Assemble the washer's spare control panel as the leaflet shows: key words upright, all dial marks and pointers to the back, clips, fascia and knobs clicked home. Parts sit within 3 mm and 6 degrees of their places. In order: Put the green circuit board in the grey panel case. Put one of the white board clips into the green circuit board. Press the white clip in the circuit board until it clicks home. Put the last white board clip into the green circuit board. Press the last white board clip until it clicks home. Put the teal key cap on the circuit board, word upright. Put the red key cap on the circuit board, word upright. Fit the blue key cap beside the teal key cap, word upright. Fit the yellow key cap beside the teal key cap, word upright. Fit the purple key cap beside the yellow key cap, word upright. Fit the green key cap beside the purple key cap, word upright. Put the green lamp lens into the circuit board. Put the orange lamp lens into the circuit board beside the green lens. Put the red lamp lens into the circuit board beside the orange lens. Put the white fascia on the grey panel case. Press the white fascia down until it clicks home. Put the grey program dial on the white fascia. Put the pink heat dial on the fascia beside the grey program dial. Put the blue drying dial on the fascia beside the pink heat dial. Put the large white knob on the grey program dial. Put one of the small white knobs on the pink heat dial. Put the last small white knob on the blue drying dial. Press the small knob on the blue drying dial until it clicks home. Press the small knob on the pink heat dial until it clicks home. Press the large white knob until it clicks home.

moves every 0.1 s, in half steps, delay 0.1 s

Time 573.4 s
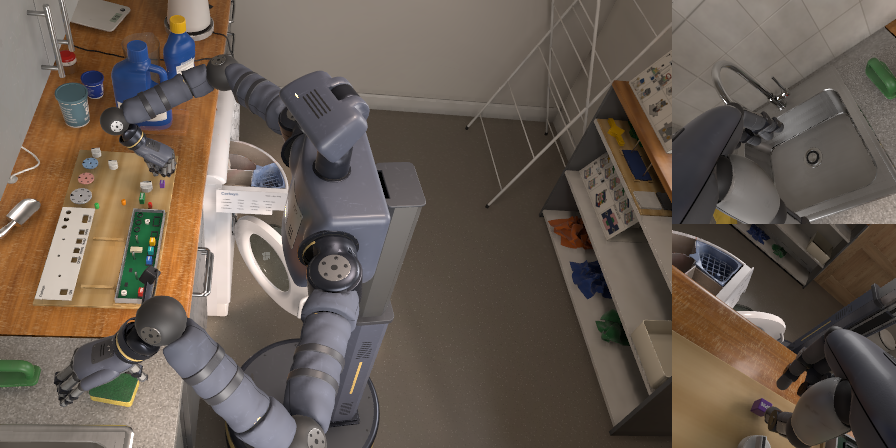C549 R420843577500600500600500503009t514530624i515564625m506544574r490540565l478539559e461771605 L439759375500600500598499517096t515512623i521394624m504394625r487393622l472396602e520759352

R500506500500498500500t500502500i500498500
R500518500500496500500m500500499r500500499l501500499
R500528500m499500500r500500501l501500500
R499530502m500500501
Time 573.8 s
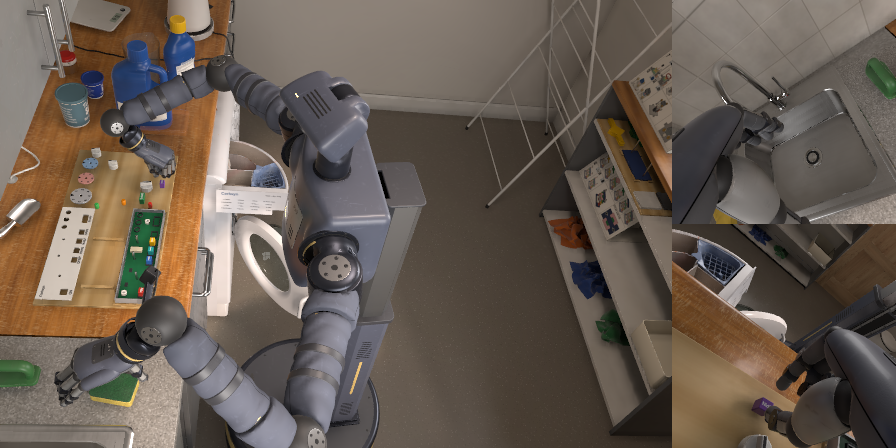C549 R420846577500600500600500505007t515531624i515563625m506544573r490540565l479539559e461772604 L439759375500600500598500517096t515512623i521394624m504394625r487393622l472396602e520759352

R498526499m500500501l500500501
R501520498t500499500
R500512500
hold
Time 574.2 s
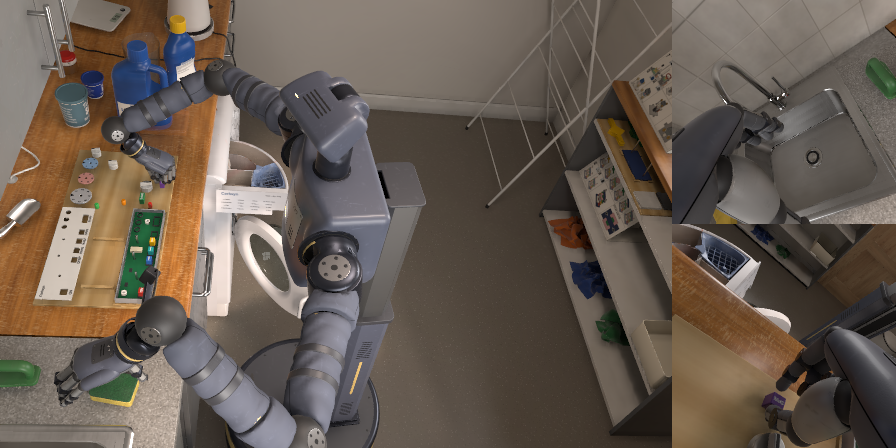C549 R420851577500600500600500505007t515531624i515562625m506543574r490540566l479539560e460774603 L439759375500600500598499517096t515512623i521394624m504394625r487393622l472396602e520759352

hold
Rt500504500i500496500
hold
Rt500504500
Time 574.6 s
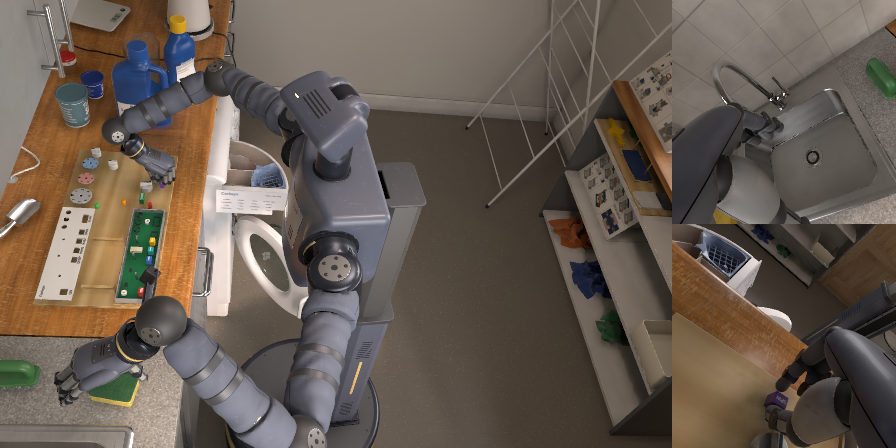C549 R420851577500600500600500505004t515533624i516560625m506543574r490540566l479539560e460774603 L439759375500600500598499517096t515512623i521394624m504394625r487393622l472396602e520759352

Rm500500499r500500499l500500499
Ri500498499m500500498r500500498
R500494500t501502499i501497499l500500498
R500490500m500500498r500500498
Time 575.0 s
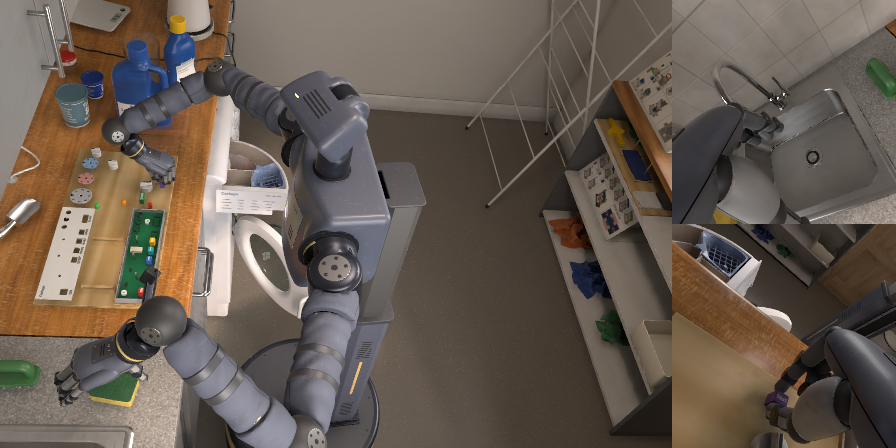C549 R420851577500600500600500505003t515533624i516559625m506544573r490540565l479539558e460774603 L439759375500600500598499517096t515512623i521394624m504394625r487393622l472396602e520759352

R500492500i500498500
hold
hold
hold
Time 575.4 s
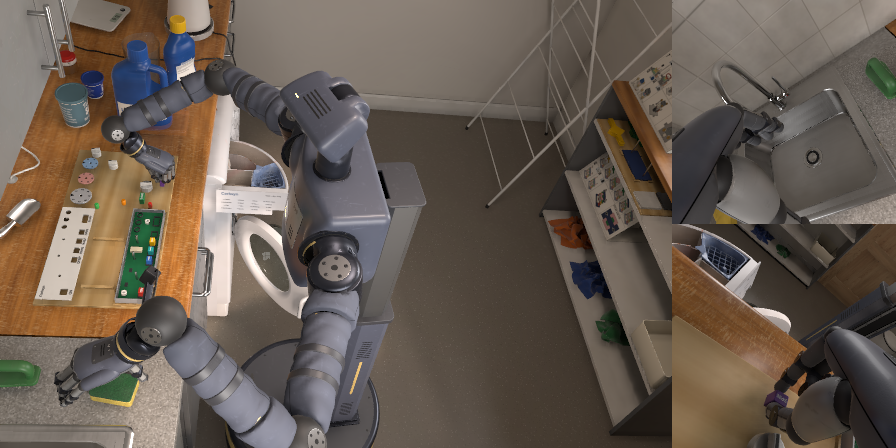C549 R420850577500600500600500505003t515534624i516559626m506544572r490540564l479539558e460774603 L439759375500600500598499517096t515512623i521394624m504394625r487393622l472396602e520759352

R500478500
R501458496e502478507
R504452472
R503460447500500497500
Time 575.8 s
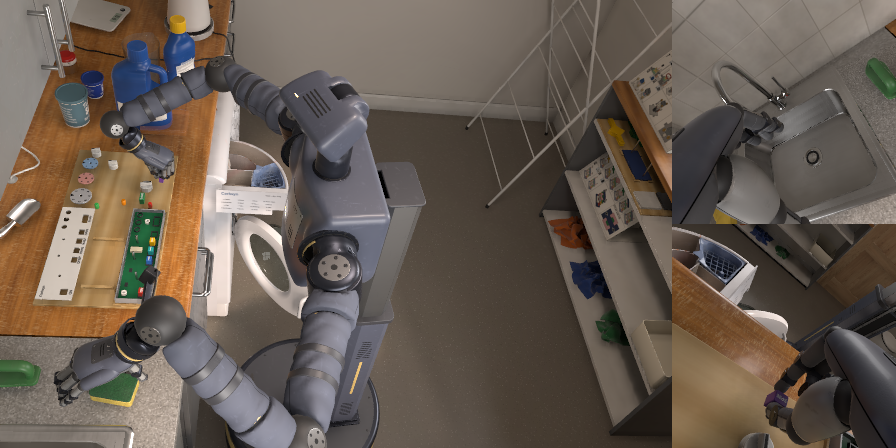C549 R420843575500600500600500505003t515534624i516559626m506544572r490540564l479539558e460771604 L439758375500600500598499517096t515512623i521394624m504394625r487393622l472396602e520759352

R503474424499498494500
R502486408500498493500
R504494400500500493500
R507498396500500493500e459508448
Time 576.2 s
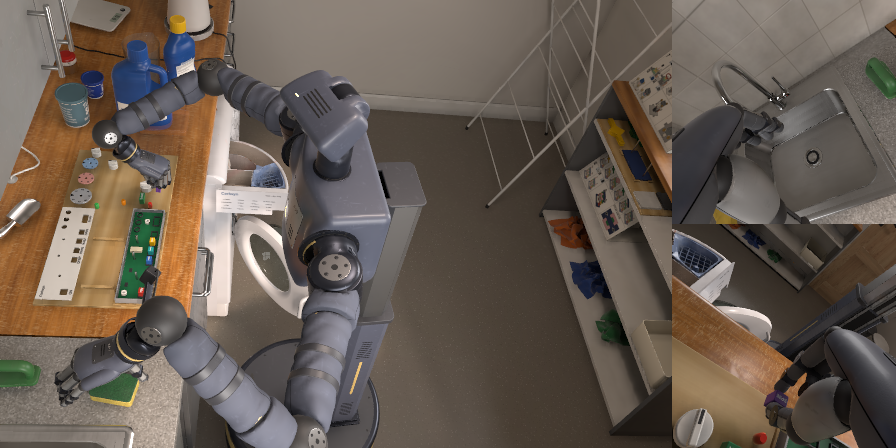C549 R421839553505600500600495506003t515534624i516559626m506544572r490540564l479539558e453772597 L439759375501600500598499517096t515512623i521394624m504394625r487393622l472396602e520759352

R507502399499498494500
R505504405499498494500
R506512416499500494500
R504520430498500496500
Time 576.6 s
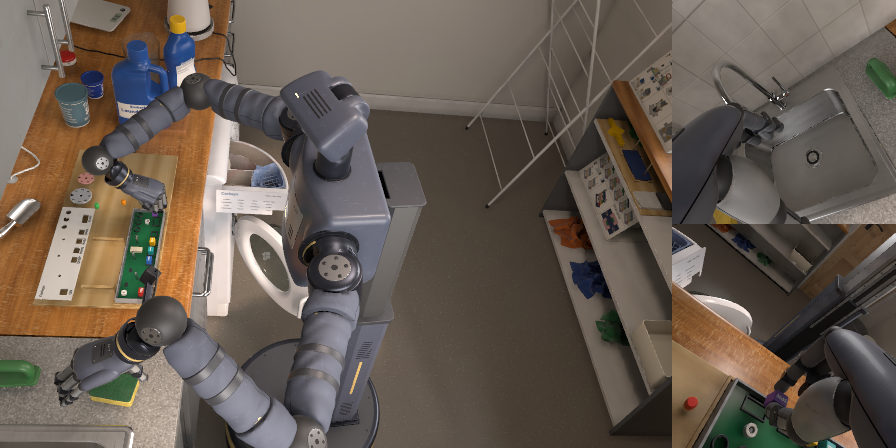C549 R423841534509600500599491507003t515534624i516559626m506544572r490540564l479539558e445776584 L439759375500600500598500517096t515512623i521394624m504394625r487393622l472396602e520759352

R503528454
R501532478498500499500
R500520493
R501506498
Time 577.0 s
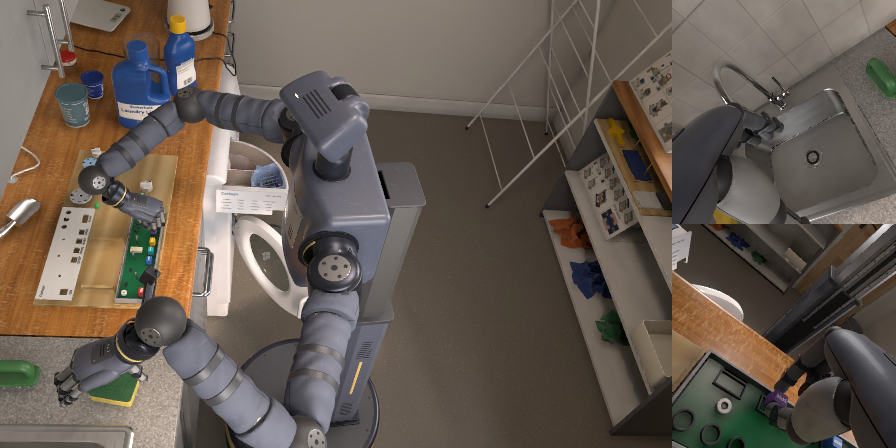C549 R423846529510599500599490507003t515534624i516559626m506544572r490540564l479539558e443779578 L439759375500600500598499517096t515512623i521394624m504394625r487393622l472396602e520759352

hold
hold
R500502500e497496498
R500506500498502499500e498496499
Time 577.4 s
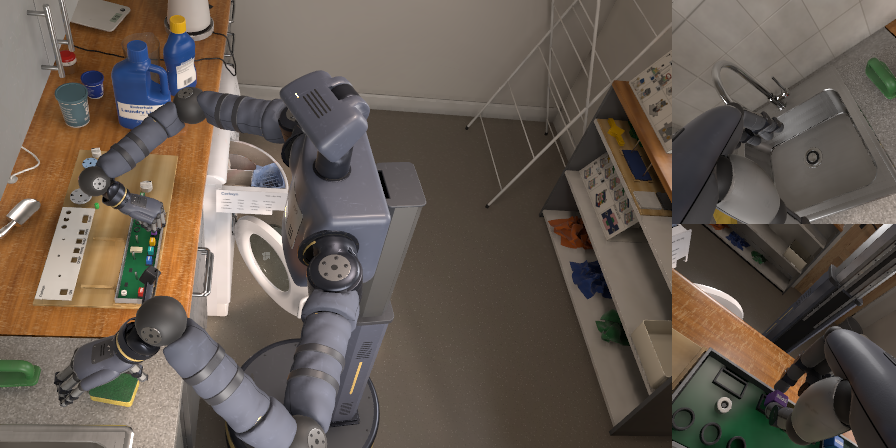C549 R423846529510599499599490507003t515534624i516559626m506544572r490540564l479539558e443779578 L439759375500600500598499517096t515512623i521394624m504394625r487393622l472396602e520759352

R499506502
R499506502
R500506500
R502506501
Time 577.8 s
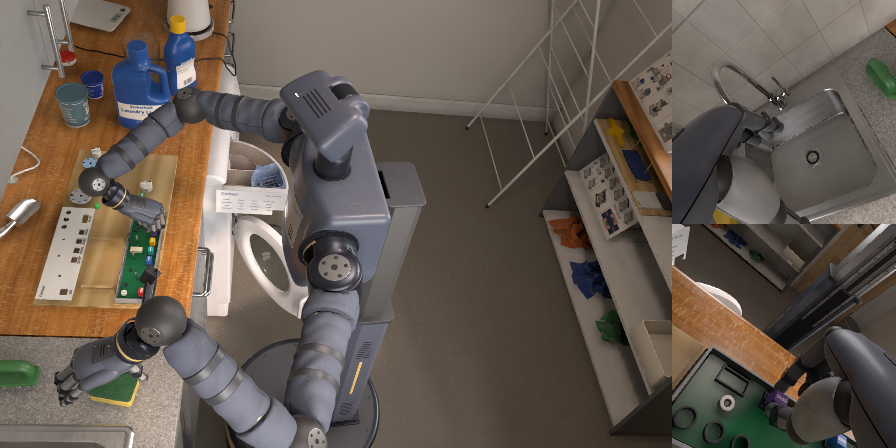C549 R423847529511599499599490506003t515534624i516559626m506544572r490540564l479539558e443779578 L439759375500600500598499517096t515512623i521394624m504394625r487393622l472396602e520759352

R502504501
hold
R500500500498500499500
hold
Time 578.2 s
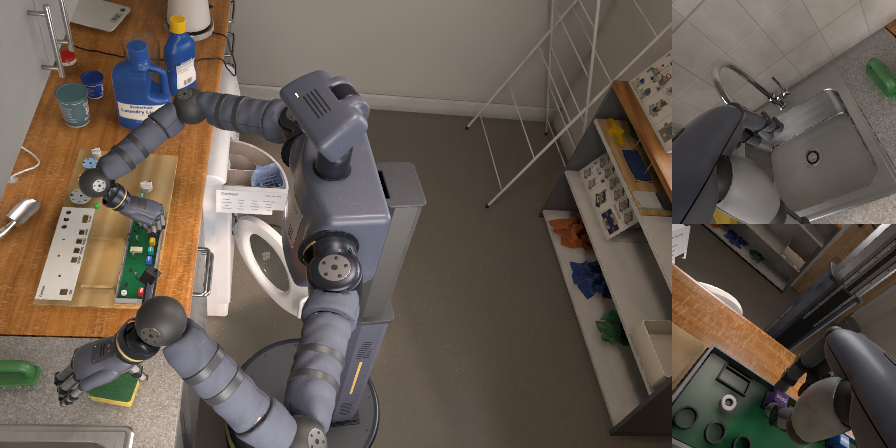C549 R423848529511599498599489506003t515534624i516559626m506544572r490540564l479539558e443780578 L439759375500600500598499517096t515512623i521394624m504394625r487393622l472396602e520759352

hold
Rt499502500
Rt500501500i500499500
Rt500499500i500501500
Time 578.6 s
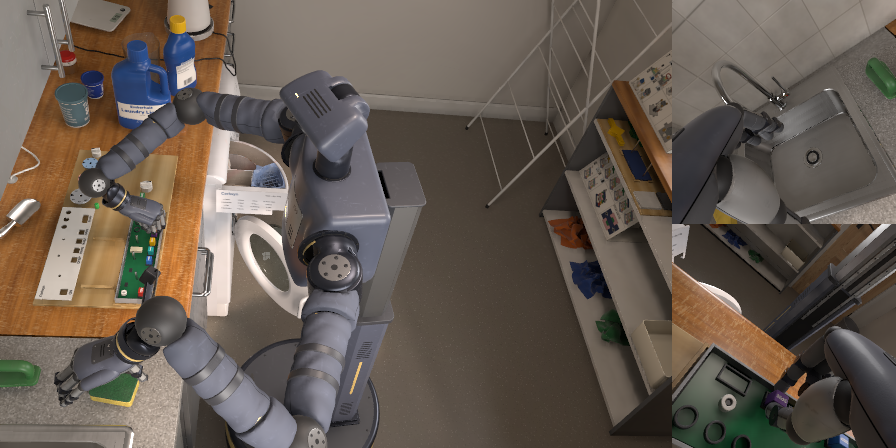C549 R423848529511599498599489506003t515533624i516559626m506544572r490540564l479539558e443780578 L439759375500600500598499517096t515512623i521394624m504394625r487393622l472396602e520759352

Rt501498500i500502500
Rt500496500i499504500
hold
Rt500499500i499504500m500500501r500500501l500500501
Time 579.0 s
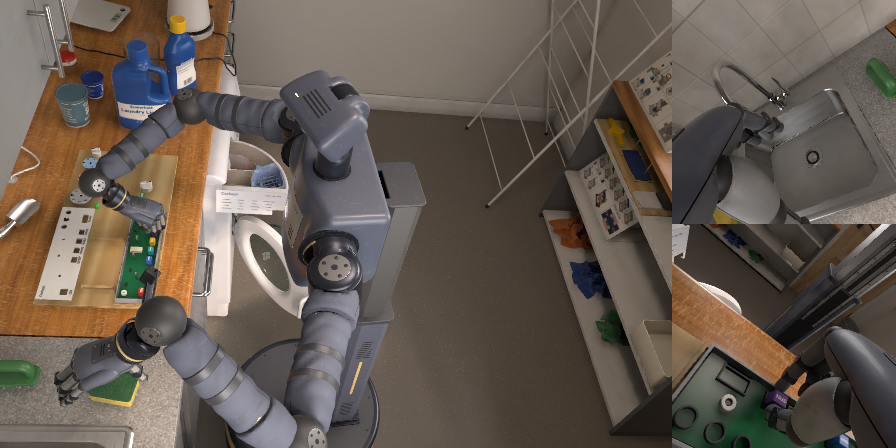C549 R423848529511599498599489506008t515530624i515562626m506544572r490540564l479539558e443780578 L439759375500600500598499517096t515512623i521394624m504394625r487393622l472396602e520759352

Rm500500502r500500502
Rt501500500l500500502
Rt500499500
Rm500500501
R500496500
R500490500
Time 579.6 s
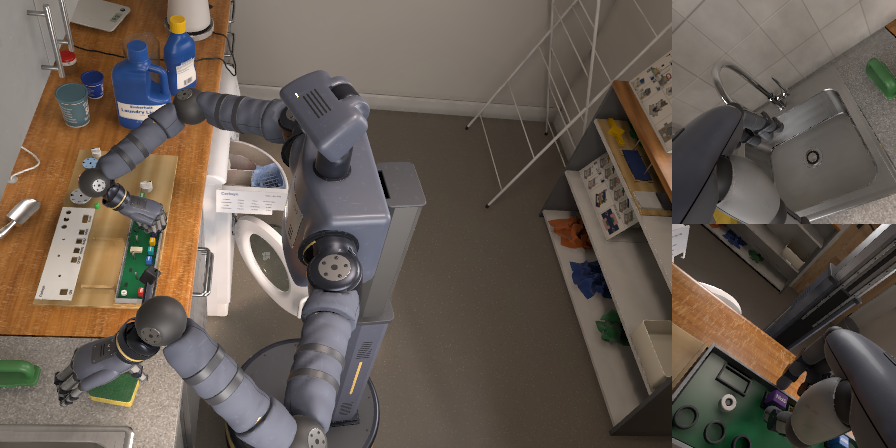C549 R423848529511599498599489506010t515529624i515564626m506544574r490540566l478539560e443780578 L439759375500600500598499517096t515512623i521394624m504394625r487393622l472396602e520759352

R499474502502506501500
R499464504503514500500
R496472512503534500500
R491484521506554502500
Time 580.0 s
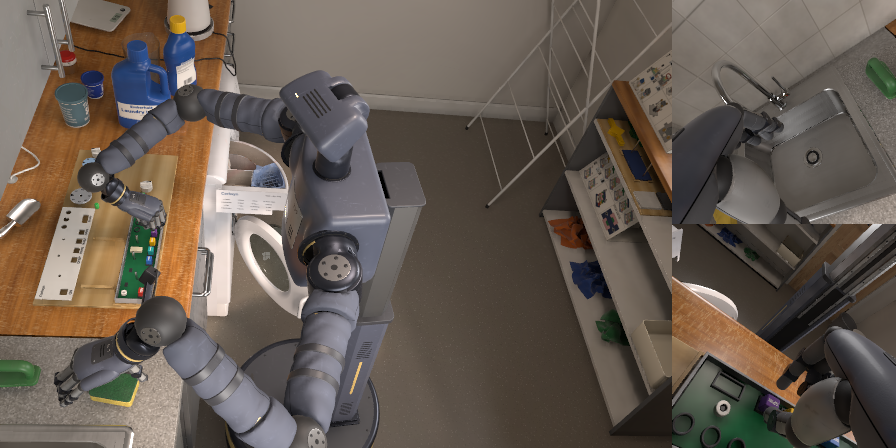C549 R422842530510599499599489493010t515529624i515565626m506544574r490540566l478539560e445777582 L439759375500600500598499517096t515512623i521394624m504394625r487393622l472396602e520759352

R490492525507562500500e525492547
R490496525506564502500e529490550
R490498523506564502500e535492552
R490498523504564501500e538492552
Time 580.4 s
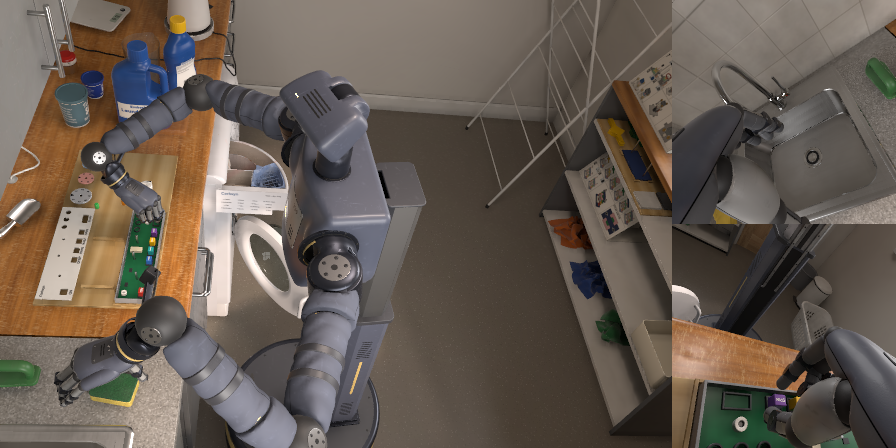C549 R420841535509600499588492453010t515529624i515565626m506544574r490540566l478539560e451776593 L439759375500600500598499517096t515512623i521394624m504394625r487393622l472396602e520759352

R490498523504564501500
R492498524506564502500
R492500524505564504500
R492500524503564502500
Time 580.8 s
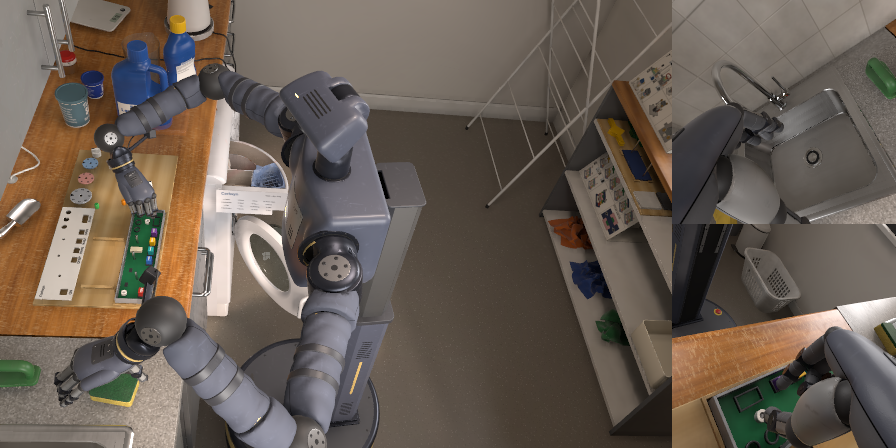C549 R418840540508600500555496417010t515529624i515565626m506544574r490540566l478539560e460774604 L439759375500600500598499517096t515512623i521394624m504394625r487393622l472396602e520759352

R490500523503566502500
R490498523503566502500e545478540
R490500523503564502500
R490500523503564502500
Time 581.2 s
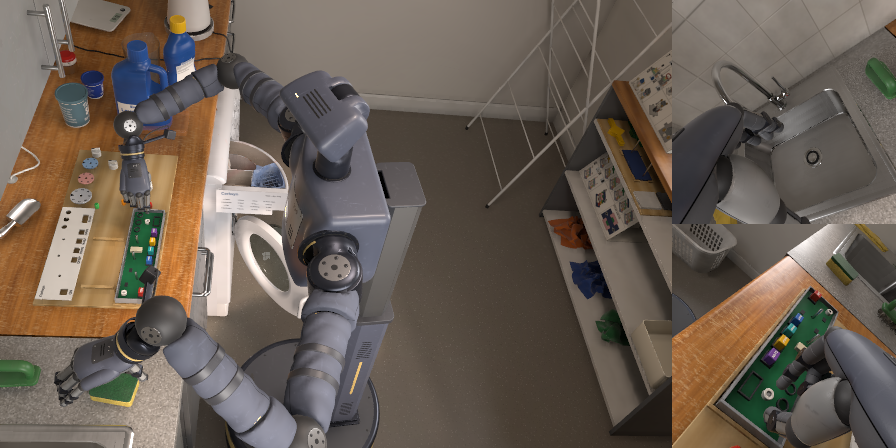C549 R416840545506600499509499400010t515529624i515565626m506544574r490540566l478539560e471770612 L439759375500600500598499517096t515512623i521394624m504394625r487393622l472396602e520759352

R492500524503564502500
R492500524503564502500
R490500523503564502500
R490500523503564502500
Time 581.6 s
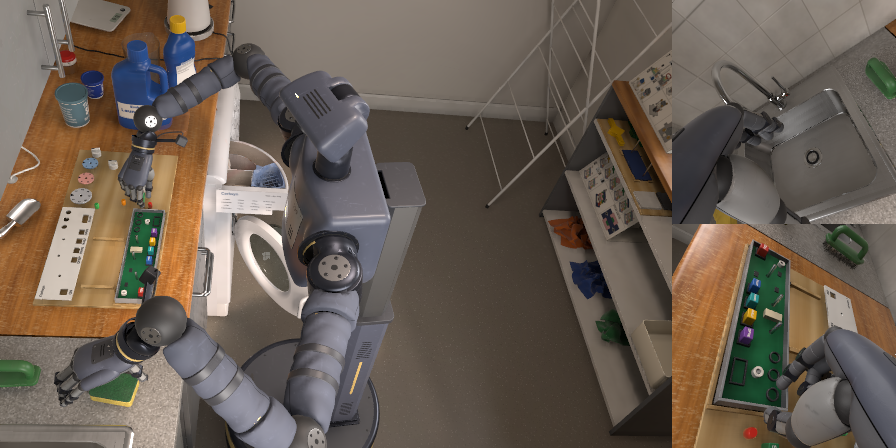C549 R414841550504600500461501408010t515529624i515565626m506544574r490540566l478539560e480767618 L439759375500600500598499517096t515512623i521394624m504394625r487393622l472396602e520759352

R490498523503566502500
R490500523502566501500
R490502523500564503500
R492504524502564501500
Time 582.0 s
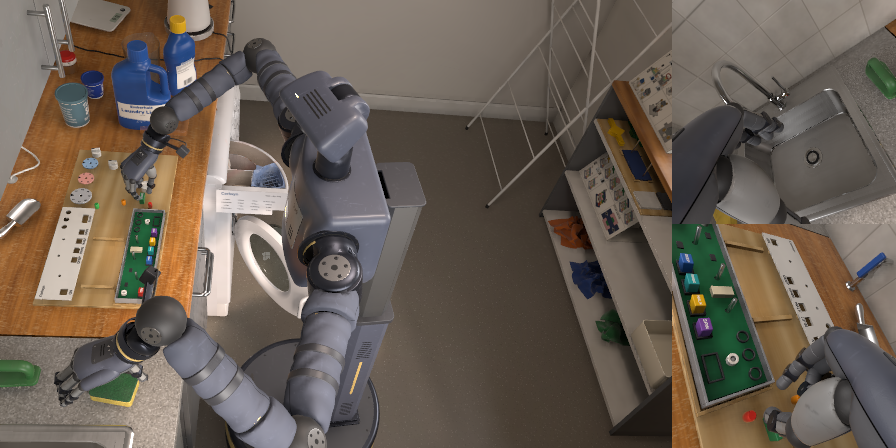C549 R411841555503600500423502437010t515529624i515565626m506544574r490540566l478539560e485765621 L439759375500600500598499517096t515512623i521394624m504394625r487393622l472396602e520759352

R490502523502566501500
R489504521502566504500
R491510518502556504500
R492514514500544503500
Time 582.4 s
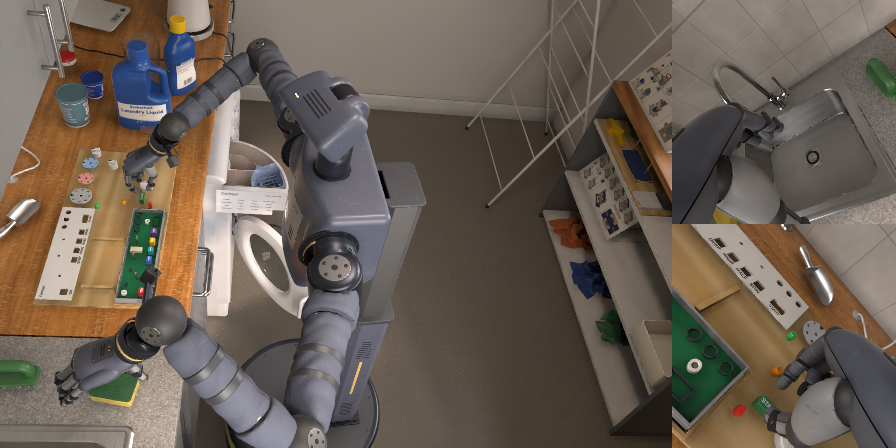C549 R409842560501600500402501479010t515529624i515565626m506544574r490540566l478539560e485767620 L439759375500600500598500517096t515512623i521394624m504394625r487393622l472396602e520759352

R495510509499524502500
R498504503500508500500
hold
hold
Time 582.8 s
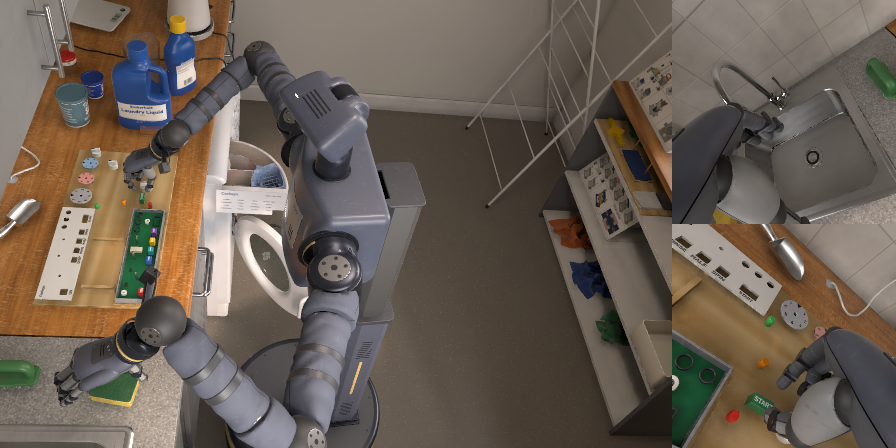C549 R408843561500600500400500495010t515529624i515565626m506544574r490540566l478539560e484768620 L439759375500600500598499517096t515512623i521394624m504394625r487393622l472396602e520759352

R500512500
R498526499
R498530499500502500500e486502495
R500528500e488504493
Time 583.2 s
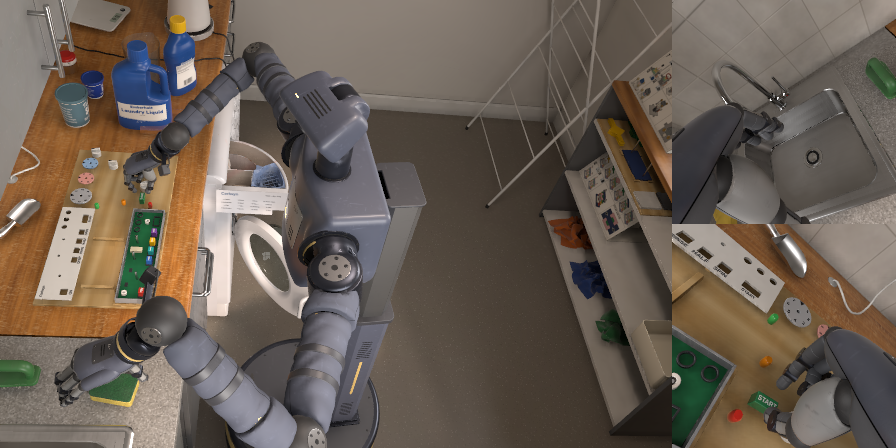C549 R408847561500600500400500495010t515529624i515565626m506544574r490540566l478539560e482769619 L439759375500600500598500517096t515512623i521394624m504394625r487393622l472396602e520759352

R499520502502500501500
R503518500
hold
R500502500
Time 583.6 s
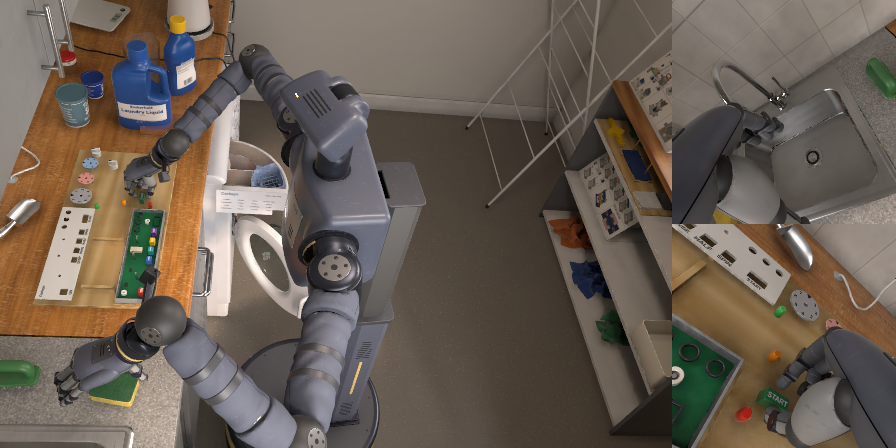C549 R408851561500600500400500495010t515529624i515565626m506544574r490540566l478539560e481770618 L439759375500600500598499517096t515512623i521394624m504394625r487393622l472396602e520759352

hold
Rt500505500i501494500
hold
hold
Rt500501500i500497499
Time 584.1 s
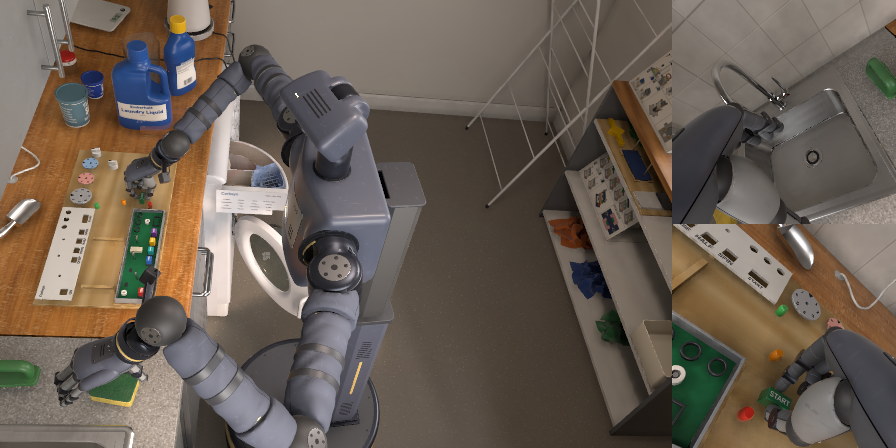C549 R408851561500600500400500495004t515533624i516560626m506544574r490540566l478539560e481770618 L439759375500600500598499517096t515512623i521394624m504394625r487393622l472396602e520759352

Rt500501500i500497499m500500499r500500499l501500499
Rt500502499i500496499m500500498
R500496500t500503499i500497499r500500498l500500498
R500492500m500500498
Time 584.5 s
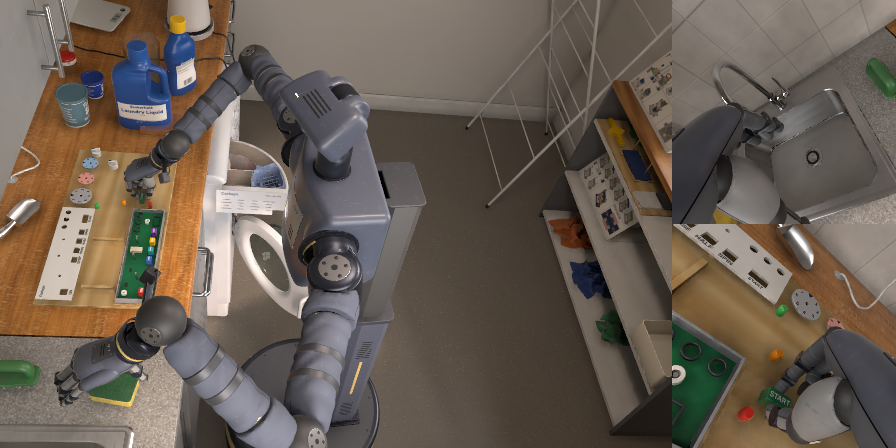C549 R408851561500600500400500495003t515533624i516558626m507544573r490540565l479539559e481770618 L439759375500600500598499517096t515512623i521394624m504394625r487393622l472396602e520759352

R500492500
Ri500498500
R500498500
hold
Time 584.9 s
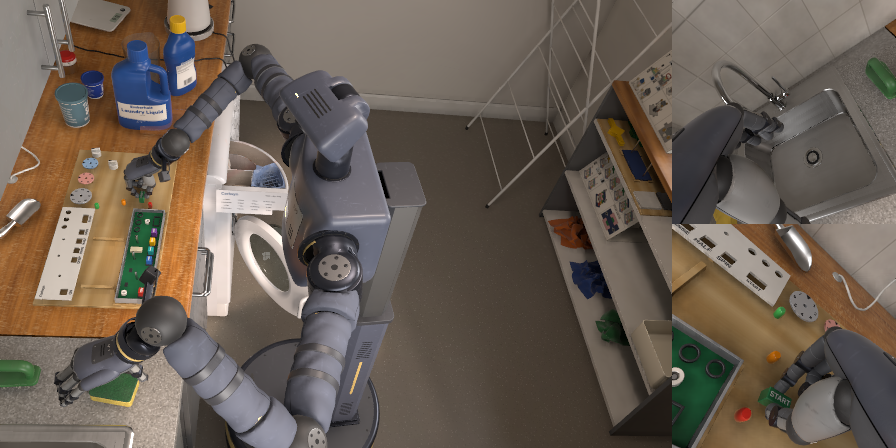C549 R408850561500600500400500495003t515533624i516558626m507544572r490540564l478539558e481769619 L439759375500600500598500517096t515512623i521394624m504394625r487393622l472396602e520759352

hold
R502480501
R504460498
R515450481
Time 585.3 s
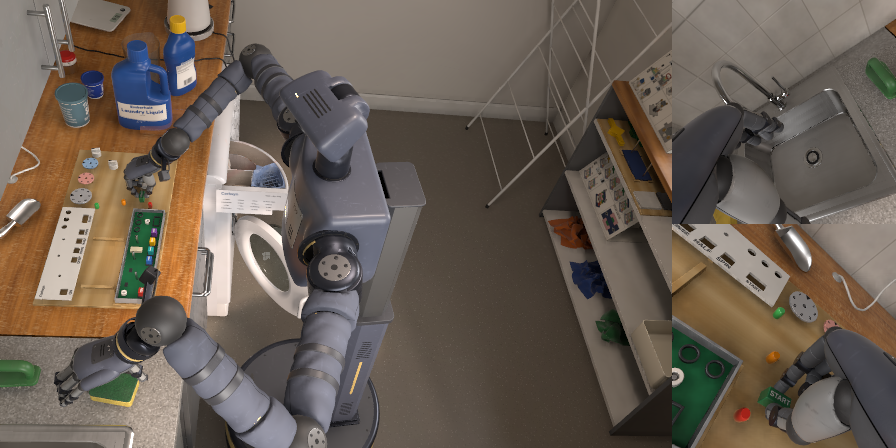C549 R408846561500600500400500495003t515533624i516558626m507544572r490540564l478539558e483768619 L439759375501600500598499517096t515512623i521394624m504394625r487393622l472396602e520759352

R527452462500500503500
R541470441499502504500
R552490426499502504500
R551508428499500504500
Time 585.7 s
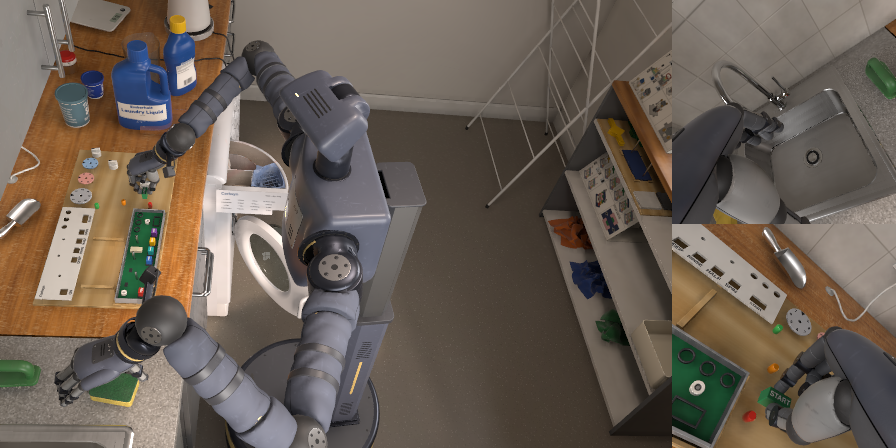C549 R415839551497600500400497496003t515533624i516558626m507544572r490540564l478539558e481769618 L439759375500600500598500517096t515512623i521394624m504394625r487393622l472396602e520759352

R542520439499500504500
R528532461500500503500
R512534481e481516488
R504524495
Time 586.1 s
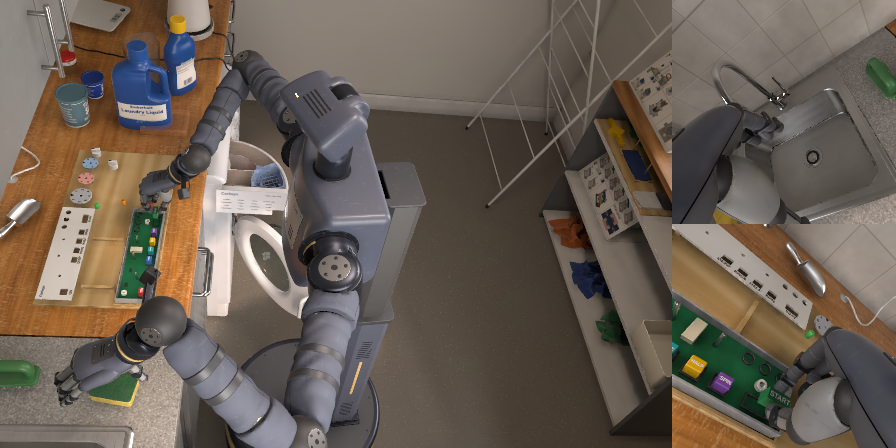C549 R423844540494600500400494496003t515533624i516558626m507544572r490540564l478539558e476774615 L439759375500600500598499517096t515512623i521394624m504394625r487393622l472396602e520759352

hold
hold
hold
R497500500500502503500
R494502501500504503500
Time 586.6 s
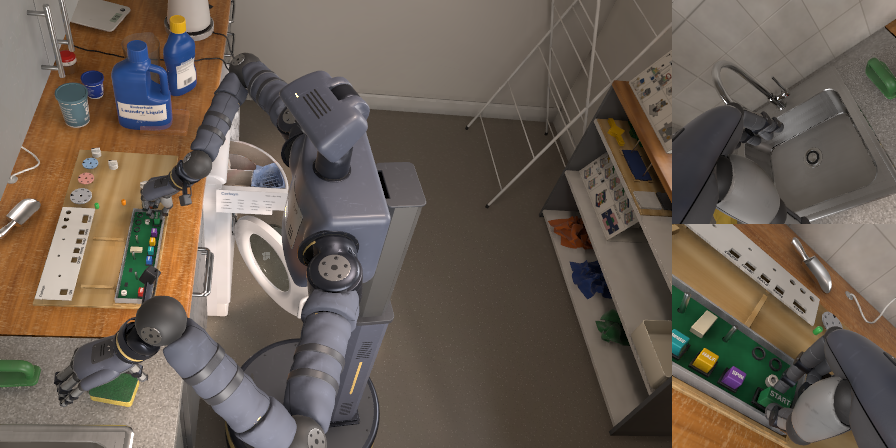C549 R423846540494600500400494497003t515533624i516558626m507544572r490540564l478539558e475775614 L439759375500600500598500517096t515512623i521394624m504394625r487393622l472396602e520759352

R497506500
R500508500
R500508500
R500506500
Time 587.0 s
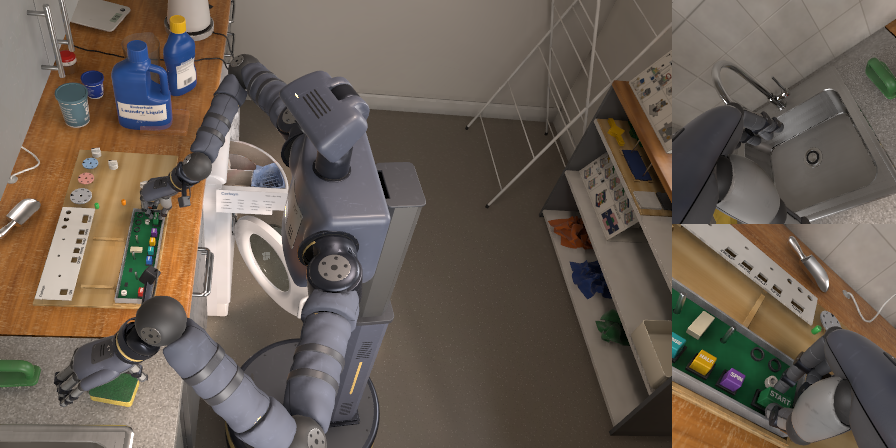C549 R422847540493600500400493498003t515533624i516558626m507544572r490540564l478539558e475775614 L439759375500600500598499517096t515512623i521394624m504394625r487393622l472396602e520759352

R502504501502500501500
hold
hold
Rt500501500i500498499
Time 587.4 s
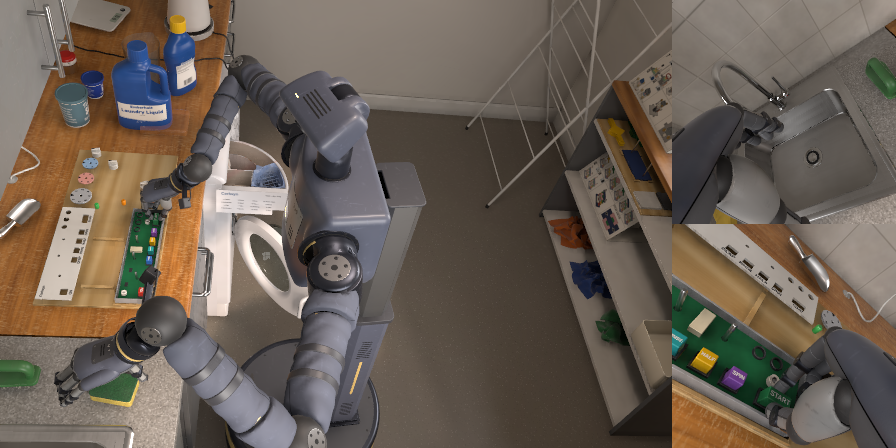C549 R422848540493600501400493498003t515534624i516559626m507544572r490540564l478539558e475776614 L439759375500600500598499517096t515512623i521394624m504394625r487393622l472396602e520759352

Ri500499500
Rt500499500i500501500
Rt500497500i500502500
Rt500496500i500503500
Rt500494500i499504500
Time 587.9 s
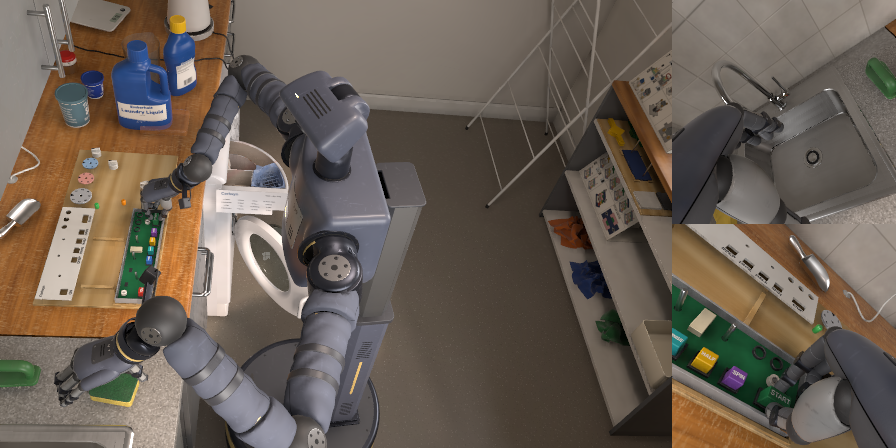C549 R422848540493600501400493498004t515533624i516561626m507544572r490540564l478539558e475776614 L439759375500600500598499517096t515512623i521394624m504394625r487393622l472396602e520759352

hold
R501500498t500494501
Rt500493501
hold
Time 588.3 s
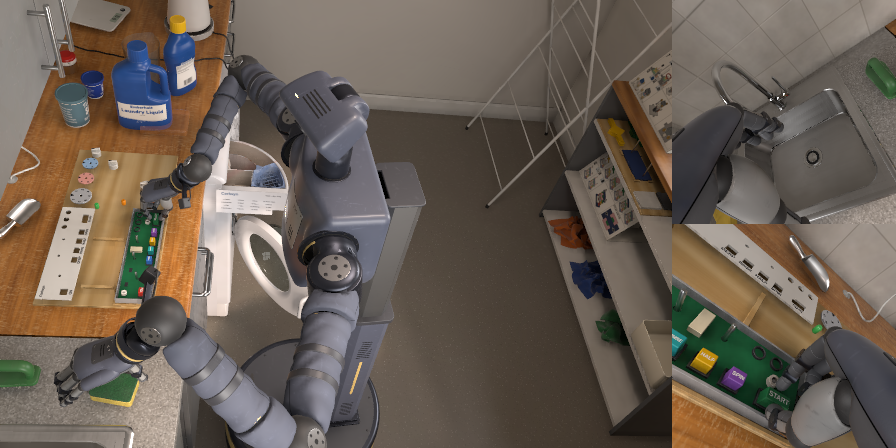C549 R422848540493600501400493498007t515531623i515564626m507544572r490540564l478539558e475776614 L439759375500600500598499517096t515512623i521394624m504394625r487393622l472396602e520759352

Rt500493501
R502496501t500493502
R502490501
R496474502i500501500
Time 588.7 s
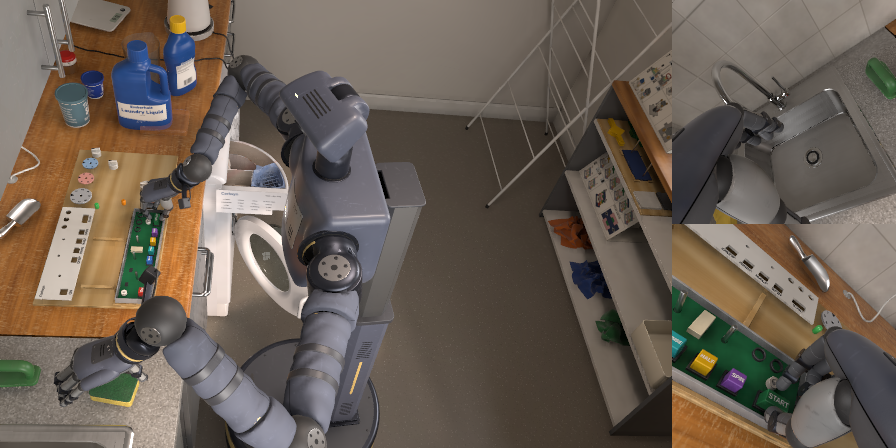C549 R422847540493600501400493498013t515526625i515564626m507544572r490540564l478539558e475775614 L439759375500600500598499517096t515512623i521394624m504394625r487393622l472396602e520759352

R486464502t500504500m500500501r500500501l500500501
R459470511498500499500t500505499i500501499m500500502r500500502
R431482517498500496500t500505499l501500502
R412492523499500494500
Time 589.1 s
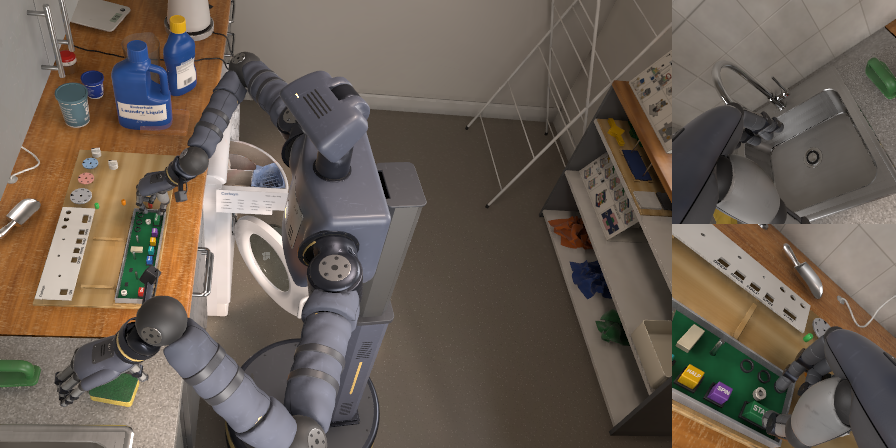C549 R414841542494600500400494498011t515528624i515564625m507544573r491540565l478539559e474773614 L439759375500600500598500517096t515512623i521394624m504394625r487393622l472396602e520759352

R403496524i500499500m500500501
R400498524500500497500t500502500i500498500m499500500l500500499e466492479
R405500525501502496500t500499500i500501500m500500501l500500501
R412502523500502497500t500501500i500501500l500500501
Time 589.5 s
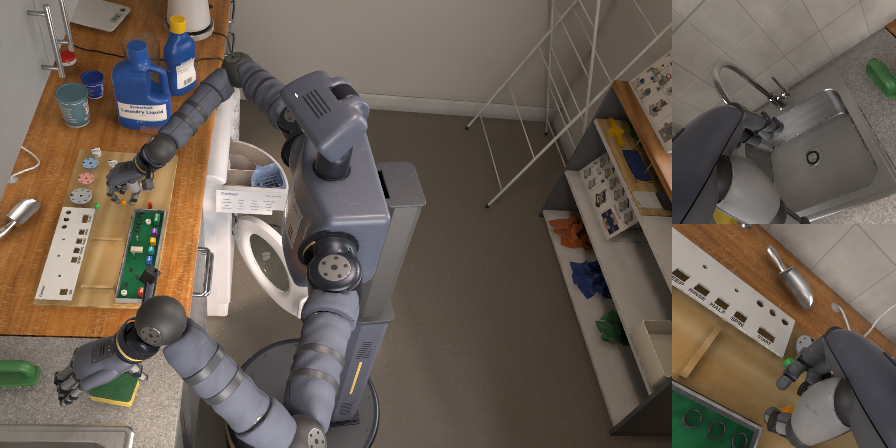C549 R395841547498600500400498498009t515530624i515563625m506544574r491540566l479539559e467772610 L439759375500600500598500517096t515512623i521394624m504394625r487393622l472396602e520759352

R423506519500500497500i500501500l500500501
R442512516
R461516511500500500500
R484514505
